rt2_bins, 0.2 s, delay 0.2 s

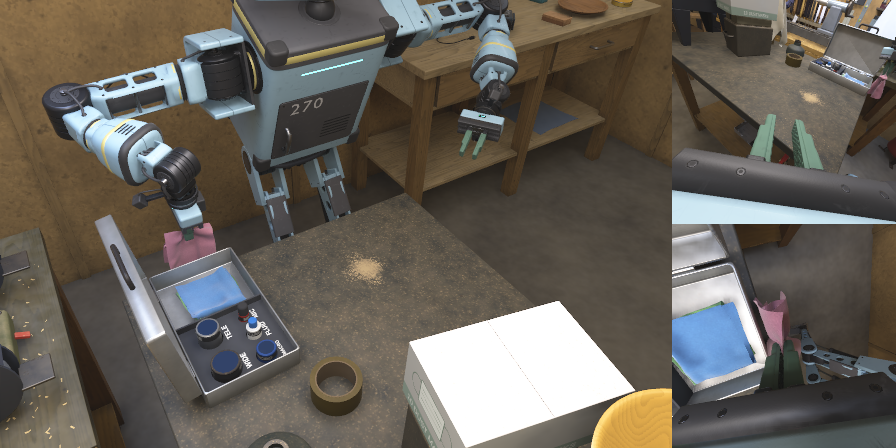R 260 -446 113, -22 0 -98, -98 0 22, 2. L 389 268 170, 52 -79 -32, -84 -55 0, 22. Base. Camera 1237 -621 930, -66 38 -65, 50 86 0

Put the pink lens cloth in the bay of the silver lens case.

0 138 128 125 128 128 128 248 128 128 128 128 128 128 203 128 128 128
